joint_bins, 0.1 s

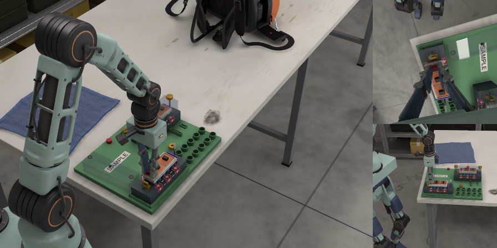R joints -25 19 -1 127 0 34 1, 370 153 975, 0 -1 -100, -40 92 -1, 16. Torso joints 423. Base. Camera -101 -791 2066, 40 64 -66, 84 -54 0

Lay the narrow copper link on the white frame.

128 128 128 128 128 128 128 19 128 128 128 128
